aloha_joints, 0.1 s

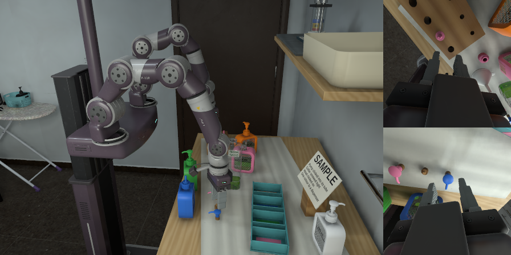R joints 5 34 42 81 0 23 -33, 452 -220 90, 0 0 -100, 47 -88 0, 45. L joints 12 8 55 99 -29 16 63, 369 287 149, 6 15 -99, 74 -67 -6, 30. Torso joints 840. Base. Camera 518 -1069 742, -16 90 -40, 99 17 -3
[0.215, 0.131, 0.952, 1.719, -0.502, 0.280, 1.099, 0.32, 0.082, 0.597, 0.725, 1.412, 0.006, 0.404, -0.573, 0.48, 0.840, 0.000, 0.000, 0.000]

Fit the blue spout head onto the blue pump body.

[0.310, 0.144, 1.022, 1.616, -0.523, 0.278, 1.285, 0.32, 0.081, 0.598, 0.726, 1.411, 0.002, 0.402, -0.567, 0.48, 0.840, 0.000, 0.000, 0.000]
